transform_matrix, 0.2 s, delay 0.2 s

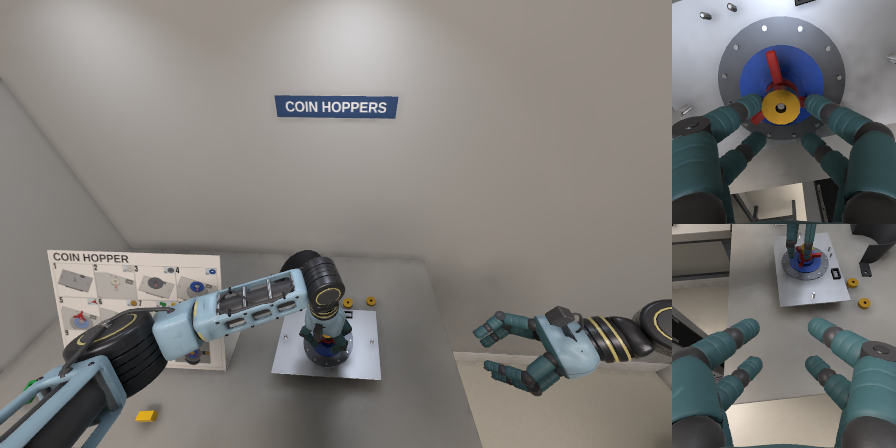R 286 -302 227, 20 76 -62, 97 -26 0, 38, tips 19 -27 131, 19 27 131, -19 27 131, -19 -27 131. L 405 -17 98, 1 -1 -100, -41 -91 0, 32, tips 19 24 131, 19 -24 131, -19 -24 131, -19 24 131. Base. Camera 138 -12 665, 77 -8 -63, -11 -99 0
right matrix: 0.162 0.966 0.202 0.286 0.598 -0.259 0.758 -0.302 0.785 -0.002 -0.620 0.227; gripper: 0.038; thumb: 0.019 -0.027 0.131; index: 0.019 0.027 0.131; middle: -0.019 0.027 0.131; ring: -0.019 -0.027 0.131
left matrix: 0.913 -0.408 0.007 0.405 -0.408 -0.913 -0.006 -0.017 0.008 0.002 -1.000 0.098; gripper: 0.032; thumb: 0.019 0.024 0.131; index: 0.019 -0.024 0.131; middle: -0.019 -0.024 0.131; ring: -0.019 0.024 0.131
base: 0.000 0.000 0.000

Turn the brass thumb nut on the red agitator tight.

right matrix: 0.162 0.966 0.202 0.287 0.599 -0.259 0.758 -0.303 0.784 -0.002 -0.620 0.227; thumb: 0.019 -0.026 0.131; middle: -0.019 0.028 0.131; ring: -0.019 -0.028 0.130
left matrix: 0.913 -0.409 0.005 0.403 -0.409 -0.913 -0.004 -0.015 0.006 0.001 -1.000 0.098; gripper: 0.031; index: 0.019 -0.023 0.131; middle: -0.019 -0.025 0.131
